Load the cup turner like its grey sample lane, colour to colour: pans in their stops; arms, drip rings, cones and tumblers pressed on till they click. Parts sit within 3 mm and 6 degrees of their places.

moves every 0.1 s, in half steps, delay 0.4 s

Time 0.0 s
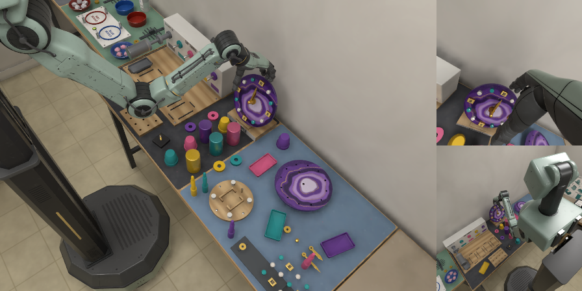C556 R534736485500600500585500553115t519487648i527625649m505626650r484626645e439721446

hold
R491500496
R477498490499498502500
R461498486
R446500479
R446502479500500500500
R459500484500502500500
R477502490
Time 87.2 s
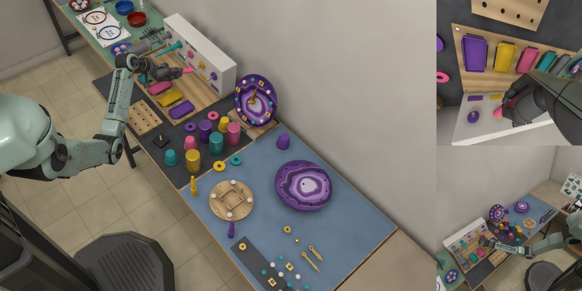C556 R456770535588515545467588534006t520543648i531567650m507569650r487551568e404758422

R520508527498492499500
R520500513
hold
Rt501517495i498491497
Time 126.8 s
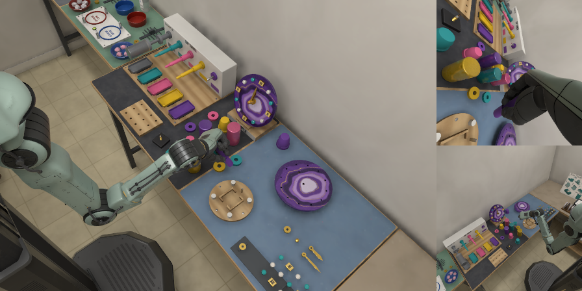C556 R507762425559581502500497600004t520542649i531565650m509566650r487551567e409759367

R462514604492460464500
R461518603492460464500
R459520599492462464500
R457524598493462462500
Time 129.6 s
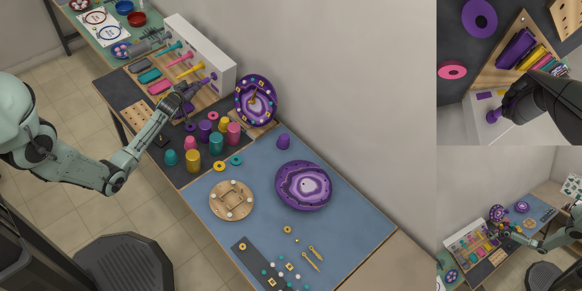C556 R484776519571503571445565553004t520542649i531565650m509566650r487551567e414753393

hold
hold
hold
R516498509
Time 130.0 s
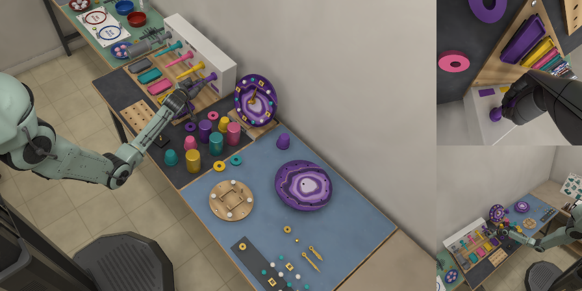C556 R487777522570504571444565552004t520542649i531564649m508566649r487551567e417751396

R506498502
R501500498
R499500494
R499500494
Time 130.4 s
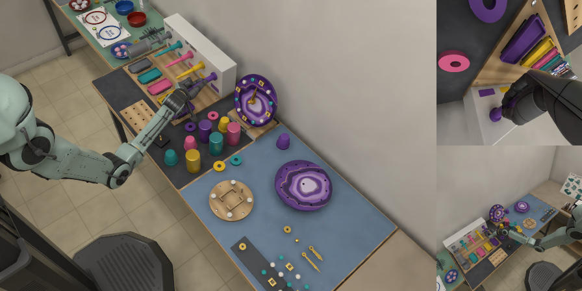C556 R487777522571504571444565552004t520542648i531564649m508566649r487551567e416752396

hold
hold
Rt501511496i498494498m499494497
Rt500499500i500499500m500499500
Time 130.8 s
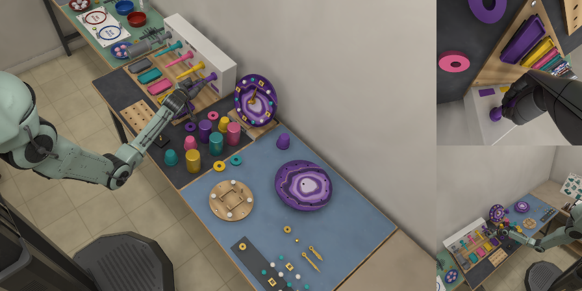C556 R487776522571503571445565552004t520543648i531565650m509567650r487551567e416752395

Ri500501500m500501500
hold
Rt500499500i500501500m500501500
hold
Rt500495500i499505499m500505499r500500501
Rt500492500i499511499m500510499r500498506
Rt500490500i499515499m500514498
Rt500489500i500513500m500512499r500499507
Rt500489500i500510500m500510500r500499507
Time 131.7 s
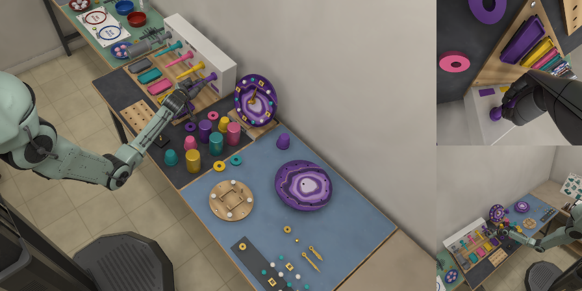C556 R487776521571503571445565553009t520540649i532568650m508570651r487551567e416752394

Rt500489500i500509501m500508501
Rt500489500i500510501m500509501
Rt500493500r500500501
Rt500498500r500500501
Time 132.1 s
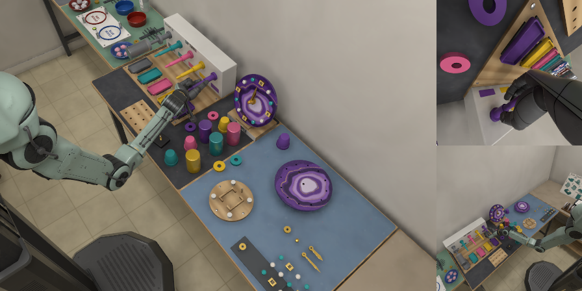C556 R487777521571503571445565552037t520529649i531584649m508585649r487549575e416752394

hold
hold
hold
R494500495
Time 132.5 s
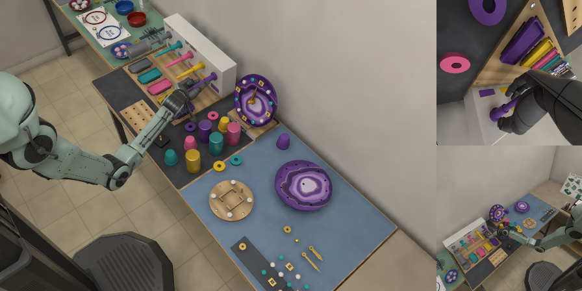C556 R487777521571503571445565552058t520517649i531595650m508595650r487548579e416752394

R481500486
R463500472
R444498458
R436498449
R436498445502500501500
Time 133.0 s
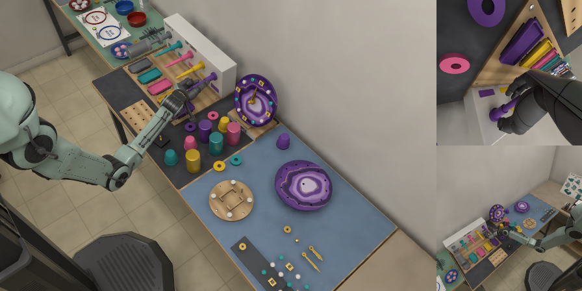C556 R485777520571503571445565552058t520518649i531595650m508595650r487548580e414753393

R452494444502506511500
R476490442502514521500
R501484441502522531500
R524478441500528543500
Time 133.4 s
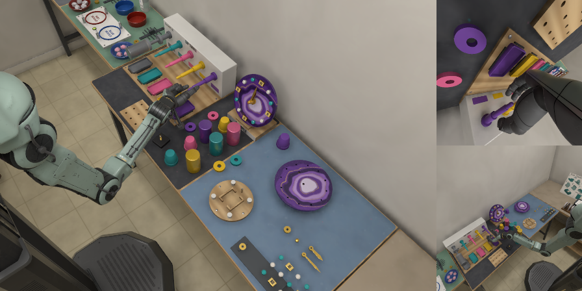C556 R472776509571504571444564552058t520518649i531595650m508595650r487548580e405758380

R544474441500534547500
R560476440501538548500
R570476440500542547500
R575474439498544546500
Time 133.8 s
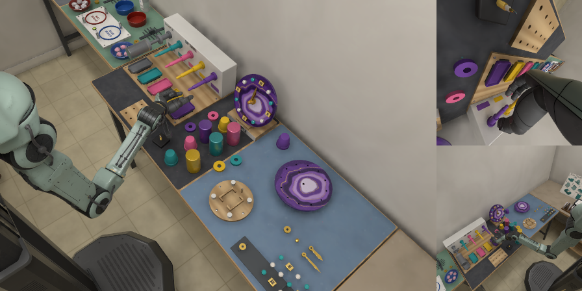C556 R471773495578521560439550562058t520518649i531595650m508595650r487548580e402759373

R577476437498544546500
R578476436498544546500
R579474434501544546500
R579474431501546546500
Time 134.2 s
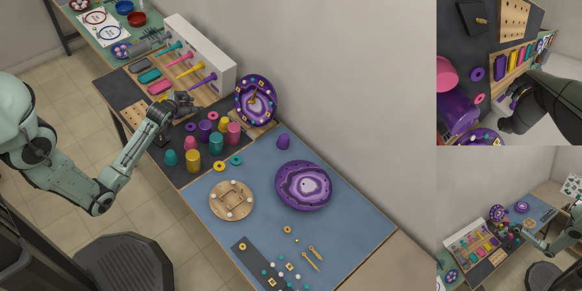C556 R485769481579550536446529579058t520518649i531595650m508595650r487548580e407758376

R576474432501546546500
R572474434502544544500
R567476437504544545500
R563474439505544546500
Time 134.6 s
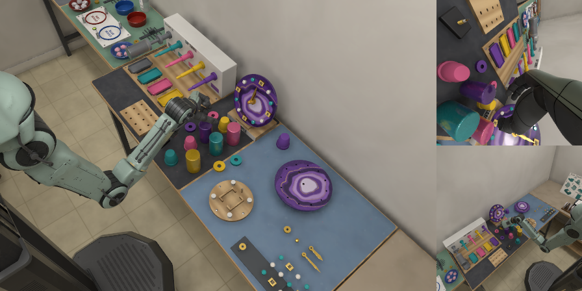C556 R501765465565575512468513594058t520518649i531595650m508595650r487548580e419755382

R558476443506542545500
R551482448508540543500
R541490456508532536500
R530500463506520522500
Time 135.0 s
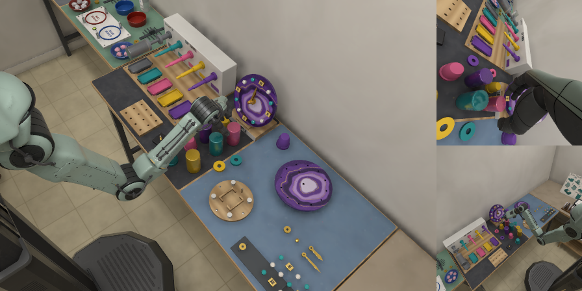C556 R514761450536593498498503600058t520518649i531595650m508595650r487548580e435749384

R519504474503510510500
R507504490500504503500
hold
hold
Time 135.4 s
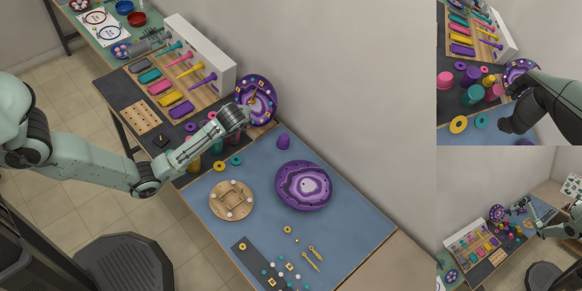C556 R522759440509600498521500598058t520518649i531595650m508595650r487548580e446744382

hold
R500504500
R500516500e502516501
R500532500e503534500
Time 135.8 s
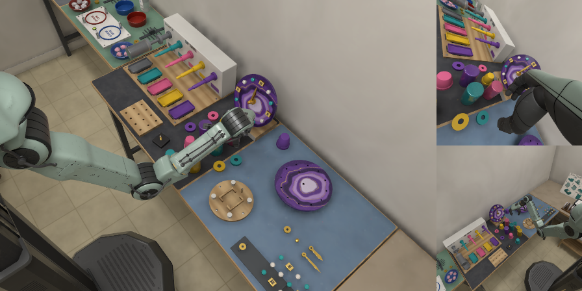C556 R523759439507600498523500597058t520518649i531595650m508595650r487548580e447743382

R500546500e500544500
R500550500e498544499
R500548500e498542499
R500542500e500540500
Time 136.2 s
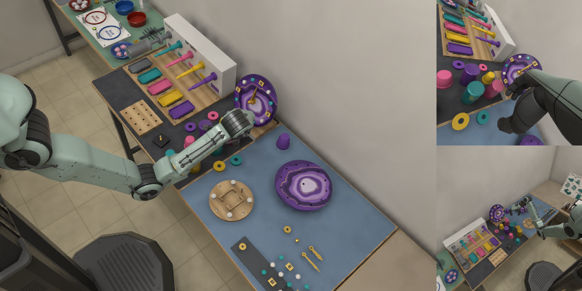C556 R523764439508600498523500597058t520518649i531595650m508595650r487548580e447747382

R500536500e503538500
R500524500e506534502
hold
hold
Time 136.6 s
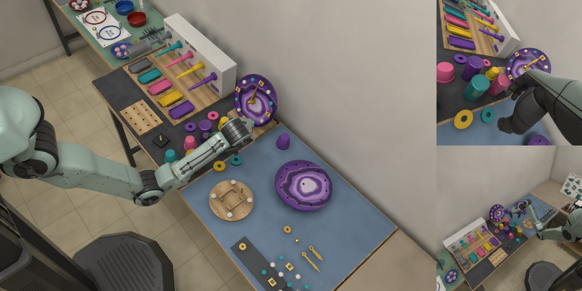C556 R523774439508600498523500597058t520518649i531595650m508595650r487548580e446757381

hold
hold
hold
R500518500500502503500
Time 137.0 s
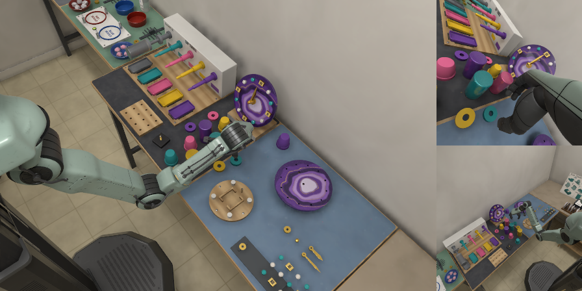C556 R523777439508600498523500597058t520518649i531595650m508595650r487548580e447761382

R500538500502504504500
R498558499502502501500
R498572499498496499500
R499562502
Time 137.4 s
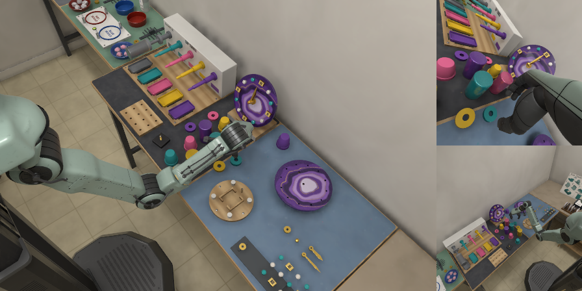C556 R523778439507600498523500597058t520518649i531595650m508595650r487548580e447761381

R499542502
R500520500
hold
R498500499
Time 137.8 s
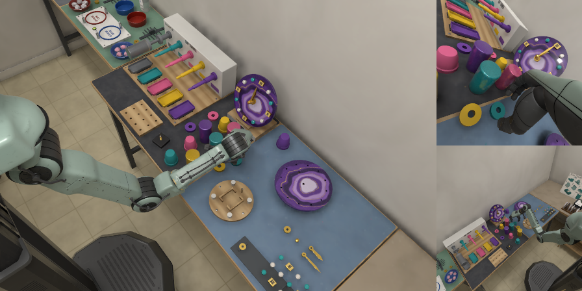C556 R523791439506600498523500597058t520518649i531595650m508595650r487548580e443763380

hold
R500500500
hold
hold
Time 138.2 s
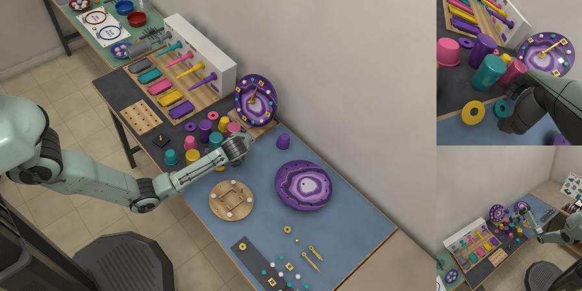C556 R523795439506600498523500597058t520518649i531595650m508595650r487548580e442765379

R499514502
R499528502
R499530502
R500524500
R500514500
R500506500
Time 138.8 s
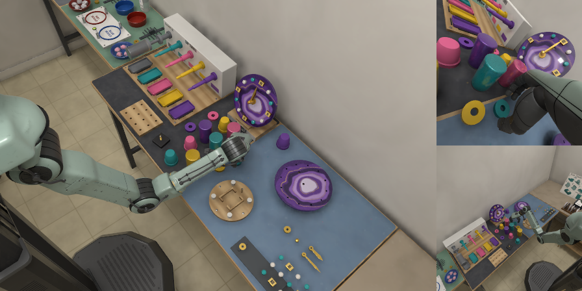C556 R523797439506600498523500597058t520518649i531595650m508595650r487548580e441765379

hold
hold
Rt500505500i500496500m500496500
Rt500508500i500493500m500493500
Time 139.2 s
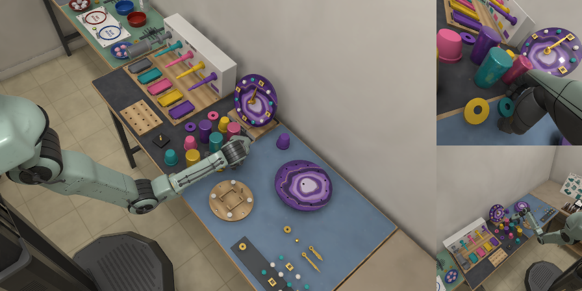C556 R523800439507600499523500597058t520518649i531595650m508595650r487548580e440765379

Rt500511500i500490500m500490500
Rt500511500i500487500m500489500
Rt500510500i500486499m500489500
Rt500497499i500486499m500500499
Rt500504499i499498499m500496498
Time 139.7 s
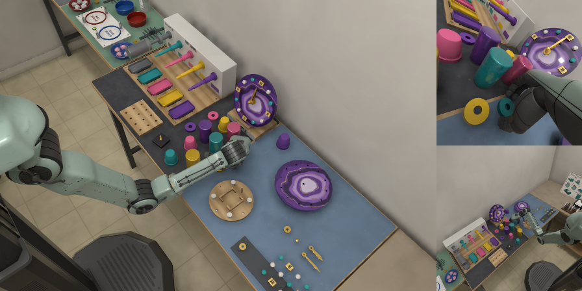C556 R523800439507600499523499597049t520524649i531593650m508590650r487548580e440765379

Rt501513497i499497498m500494497r500501497
Rt502521496i498494498m499491498r500500496
Rt502521495i499492498m499491497
R501494498t501519496r500500497
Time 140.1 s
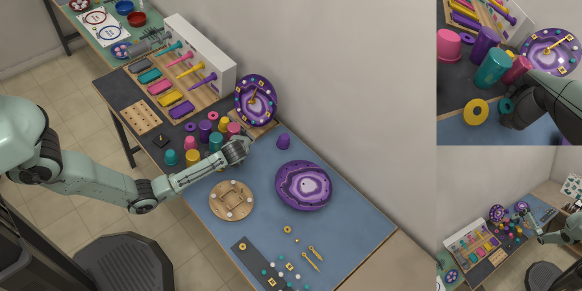C556 R523800439507600499523499597040t520525649i532584651m508585650r487548580e440765379

R501476498500500500500m500490497r500500497
R500450500t500515497i499493499m500491498r500500497
R497430500497498498500t500513497i499495499m500492498r500501497
R496414505490496490500i499494499r500501497
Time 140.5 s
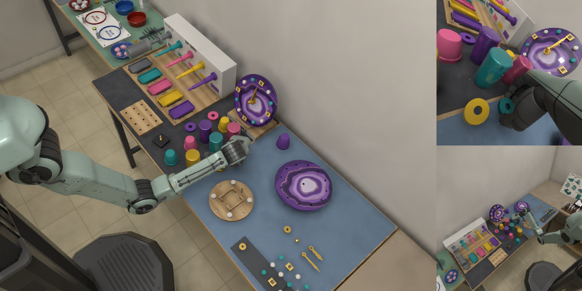C556 R523800439506600499523500597038t520528648i531585650m508585650r487548576e440765379

R492398511483494482500t501516497i499493499m500491497r500501497
R482398524475490476500t501518496i499492499m500490497r500501497
R472408537470486470500
R462424554468480466500i499492498r500501498
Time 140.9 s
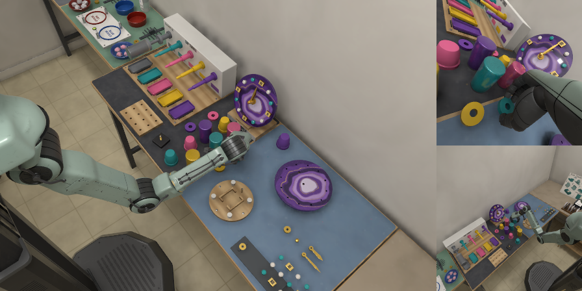C556 R523788439509600497522501598038t520528649i531585650m508585650r487549572e443763381

R452438571466476465500r500502499
R441454583467472468500
R436468589470468470500t501516497i499494499
R432478591472464471500t500513497i499495499m500492498
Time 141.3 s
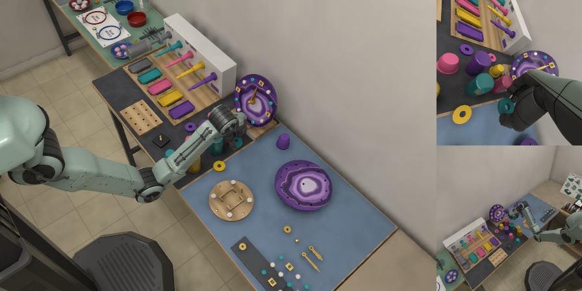C556 R519767444530594481515515598038t520528649i531584650m508585650r487550568e444760393

R429486592475464474500
R426494589476464475500t501515497i499494499
R424500588477464478500t501517496i499493499m500491497
R423504587480464477500t501519496i499492499m500490497
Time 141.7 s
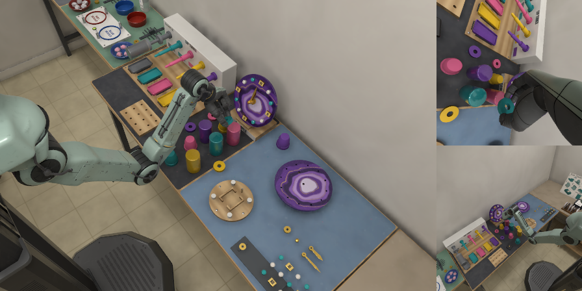C556 R509758460554579470502534594038t520528649i531584650m508585650r487552568e438758404

R422506584481464478500
R420510580483462480500i499492498
R421512579486462479500
R418518576486464479500
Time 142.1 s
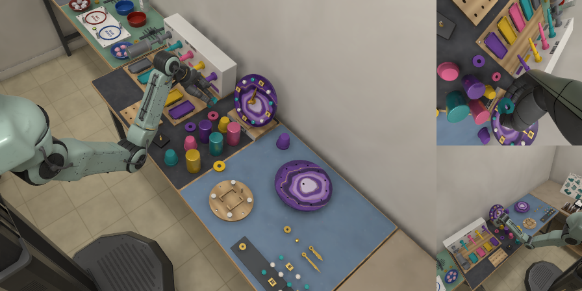C556 R492755483577559476484555582038t520528649i531585650m508585650r487552568e423757417

R417520575486464479500
R416520572488464479500
R416522569490464480500
R417524568490464480500
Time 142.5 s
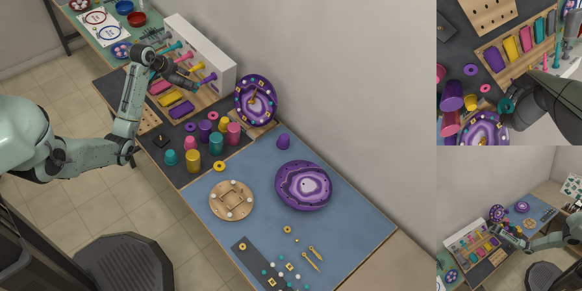C556 R475757502590542493473569567037t520528649i531584650m508585650r487552568e411757421

R417526565493464480500
R415528564496464479500
R416532562496464479500
R416534562497464480500
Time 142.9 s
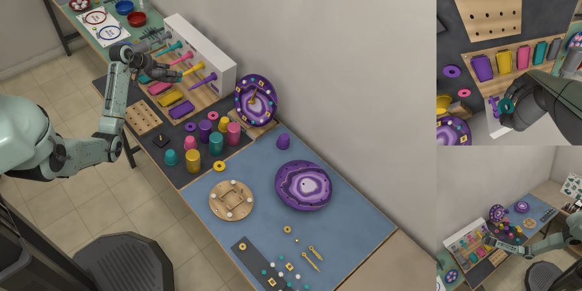C556 R456761519595527514469580552037t520528649i531584650m508585650r487552568e401757423

R419536562499464482500
R426536562500464483500
R439534562504466485500
R461530558504472488500
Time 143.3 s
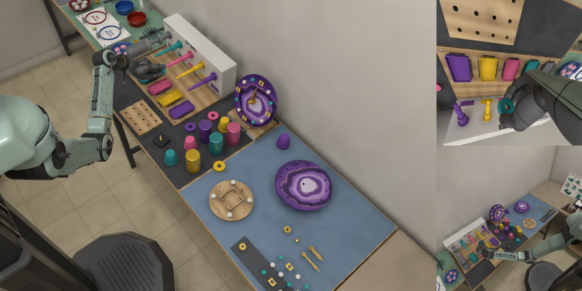C556 R437767534591512539471587540037t520528649i531584650m508585650r487552568e393757423

R490522550503480492500
R514512541502488497500
R527504530502494501500
R524500518
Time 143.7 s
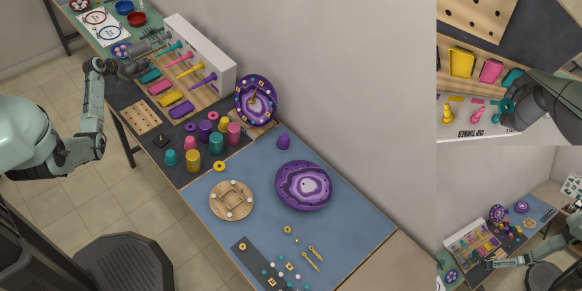C556 R423774547581502558474590534037t520528649i531584650m508585650r487552568e389757423

R512500507t501516497i499494499
Rt501513497i499495499m500492497
hold
hold
